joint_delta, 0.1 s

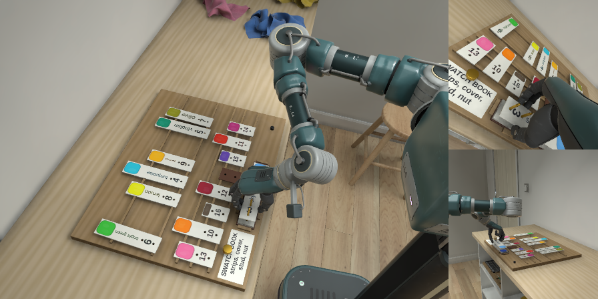R joints 85 24 -104 131 43 -98 113, 406 14 57, 0 -4 -100, 100 -10 0, 35, tips 14 21 124, 23 71 125, 6 71 125, -10 43 56, -22 41 51. Torso joints 701. Base. Camera 442 506 815, 6 -65 -75, -98 -17 7

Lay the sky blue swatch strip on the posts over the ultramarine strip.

R496498492495492505502485t501517497i499492498m500491497r500500500l500500500 B500500500
